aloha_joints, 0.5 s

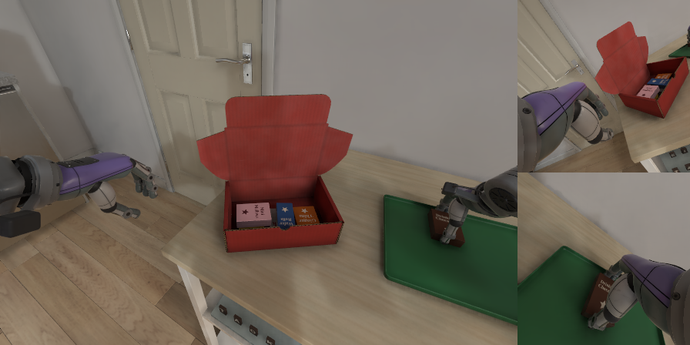R joints 83 57 -47 91 42 -70 49, 616 -373 783, 0 0 -100, 93 -36 0, 83, tips 15 -1 124, 21 98 126, 4 96 125, -13 96 121. L joints 34 61 16 137 62 -68 23, 470 260 913, 28 -15 -95, -91 27 -31, 26, tips 15 -26 125, 21 -67 125, 4 -67 125, -12 -68 121. Torso joints 301. Base. Camera 205 12 1197, 80 11 -60, 13 -99 0
[0.588, 1.067, 0.277, 2.390, 1.076, -1.186, 0.396, 0.28, 0.015, -0.026, 0.125, 0.021, -0.067, 0.125, 0.004, -0.067, 0.125, -0.012, -0.068, 0.121, 1.442, 0.999, -0.821, 1.588, 0.731, -1.224, 0.851, 0.86, 0.015, -0.001, 0.124, 0.021, 0.098, 0.126, 0.004, 0.096, 0.125, -0.013, 0.096, 0.121, 0.301, 0.000, 0.000, 0.000]

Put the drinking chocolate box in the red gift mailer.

[0.587, 1.067, 0.277, 2.389, 1.077, -1.186, 0.395, 0.28, 0.016, -0.025, 0.124, 0.021, -0.067, 0.125, 0.004, -0.067, 0.125, -0.012, -0.068, 0.121, 1.533, 1.003, -0.784, 1.642, 0.787, -1.357, 0.811, 0.70, 0.014, 0.015, 0.125, 0.021, 0.095, 0.127, 0.004, 0.090, 0.126, -0.012, 0.094, 0.121, 0.301, 0.000, 0.000, 0.000]
